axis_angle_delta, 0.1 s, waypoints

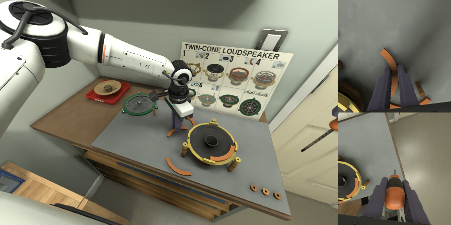R 416 -286 292, 0 0 -100, -48 -88 0, 29. L 493 82 32, 0 0 -100, 75 66 0, 14. Base. Head 15 45. Camera 149 21 477, 68 18 -71, 26 -97 0

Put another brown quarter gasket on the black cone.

right position: 0.0 0.0 0.1; gripper: 2.0
left position: 0.0 0.0 1.0; rotation: -0.05 0.00 -1.00 0.5; gripper: 0.8
base: 0.0 0.0 0.0
head: -0.3 -0.1
